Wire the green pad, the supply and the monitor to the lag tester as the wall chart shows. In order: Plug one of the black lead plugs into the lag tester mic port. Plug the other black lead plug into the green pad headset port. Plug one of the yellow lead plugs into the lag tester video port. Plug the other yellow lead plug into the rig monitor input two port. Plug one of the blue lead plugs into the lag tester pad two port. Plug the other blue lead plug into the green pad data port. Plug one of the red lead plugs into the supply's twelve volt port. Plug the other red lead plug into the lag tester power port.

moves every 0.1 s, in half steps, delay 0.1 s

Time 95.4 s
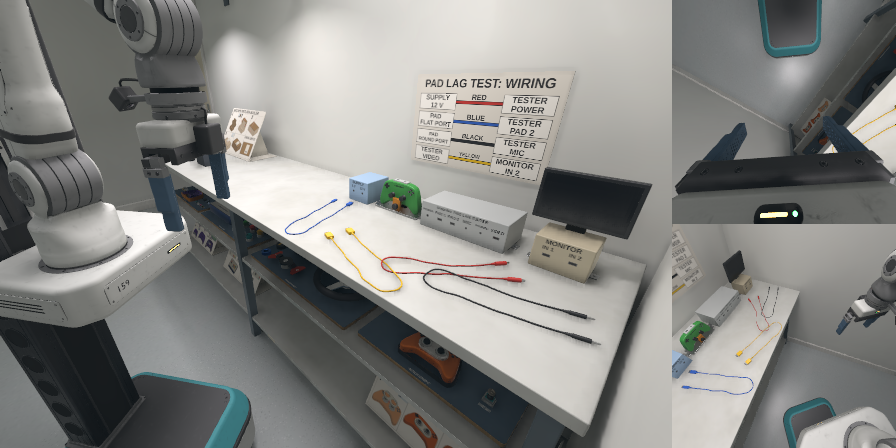C526 R450543353501600500519500598110e375443387

hold
B503500496
B509500487
B518500472
R503502497 B527499455
B536498438
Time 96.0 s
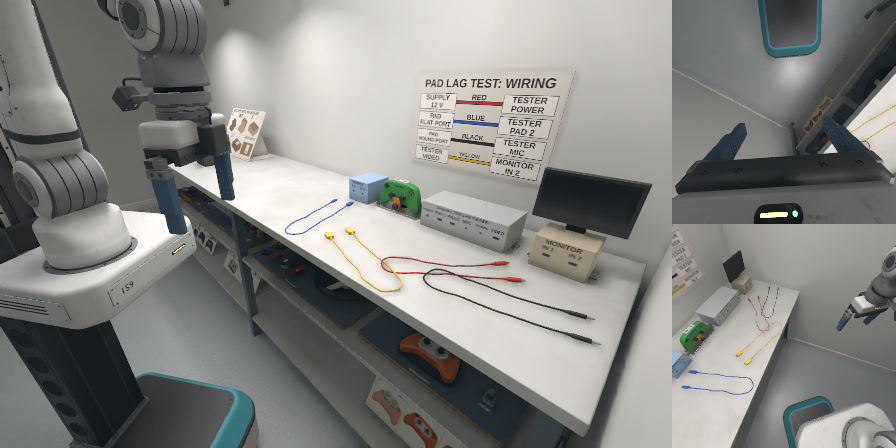C526 R455543347501600500523500597110e381443385

B543497424
B548496413
R500500497 B550496404
R498500499 B551494398
B551492397
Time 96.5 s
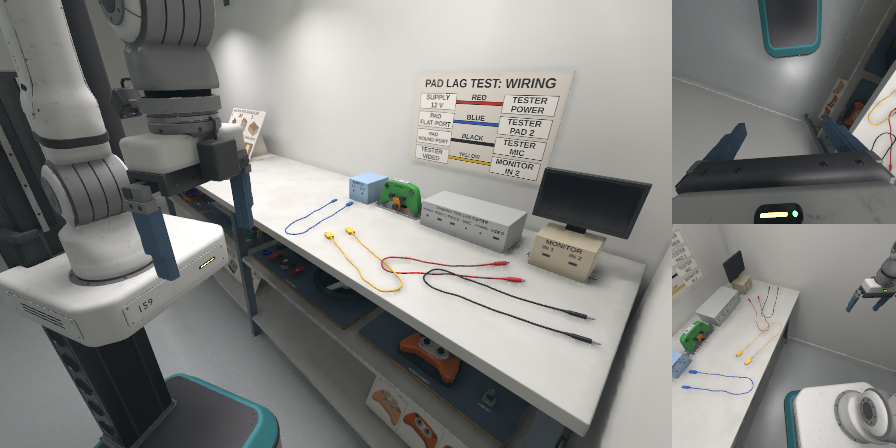C526 R466543319501600499543500590110e402443372

B548491401
B542491412
B537488433
B529485458
R500500500 B519485475
